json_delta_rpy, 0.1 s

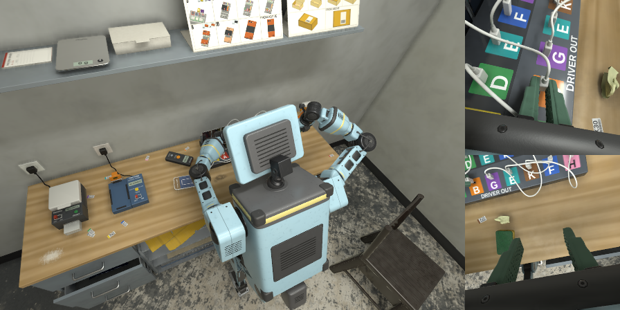R 432 -346 1104, 27 1 -96, 0 -100 -2, 56. L 620 -120 874, 0 -72 -69, -100 -1 1, 10. Base. Camera -237 408 2036, 54 -30 -78, -41 -91 6

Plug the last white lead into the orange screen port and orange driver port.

{"left": {"position": {"x": 0.4, "y": 2.3, "z": -2.1}, "rotation": {"roll": 0.7, "pitch": 0.2, "yaw": -0.5}, "grip": 0.00}}
